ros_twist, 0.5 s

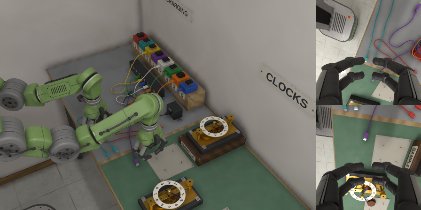R 611 -277 940, 0 0 -100, 99 15 0, 16, tips 18 -16 131, 18 15 131, -18 16 130, -18 -16 130. L 490 -51 938, 0 0 -100, 93 37 0, 15, tips 18 16 131, 18 -16 131, -18 -16 130, -18 16 130. Base. Camera 224 -1028 1966, 36 64 -68, 87 -49 -1

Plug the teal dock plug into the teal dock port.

right_twist: {linear: {x: 0.003, y: 0.003, z: -0.001}, angular: {x: 0.00, y: 0.00, z: 0.00}}
right_gripper: {position: 0.016}
right_thumb: {thumb_x: 0.000, thumb_y: 0.000, thumb_z: 0.000}
right_index: {index_x: 0.000, index_y: 0.000, index_z: 0.000}
right_middle: {middle_x: 0.000, middle_y: 0.000, middle_z: 0.000}
right_ring: {ring_x: 0.000, ring_y: 0.000, ring_z: 0.000}
left_twist: {linear: {x: 0.003, y: 0.004, z: -0.001}, angular: {x: 0.00, y: 0.00, z: 0.00}}
left_gripper: {position: 0.015}
left_thumb: {thumb_x: 0.000, thumb_y: 0.000, thumb_z: 0.000}
left_index: {index_x: 0.000, index_y: 0.000, index_z: 0.000}
left_middle: {middle_x: 0.000, middle_y: 0.000, middle_z: 0.000}
left_ring: {ring_x: 0.000, ring_y: 0.000, ring_z: 0.000}
cmd_vel: {linear: {x: -0.016, y: -0.015}, angular: {z: 0.000}}
